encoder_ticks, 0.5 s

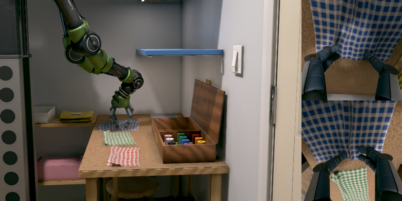R joints -43 25 41 27 -95 39, 366 113 25, 0 0 -100, 100 -2 0, 26, tips 0 -20 145, 12 23 146, -12 23 146. L joints 13 2 72 -10 -113 -15, 374 305 26, 0 0 -100, -100 2 0, 58, tips 0 38 145, 12 -37 147, -12 -37 147. Torso joints 791. Base. Camera 364 -1769 410, 8 99 -14, 100 -8 -1
1557,2327,2510,2351,964,2496,26,0,-20,145,12,23,146,-12,23,146,2193,2075,2864,1940,762,1882,58,0,38,145,12,-37,147,-12,-37,147,791,0,0,2048

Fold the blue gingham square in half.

1558,2313,2552,2352,939,2507,58,0,-38,145,12,37,146,-12,37,146,2193,2070,2888,1938,742,1878,58,0,38,145,12,-37,147,-12,-37,147,792,0,0,2048
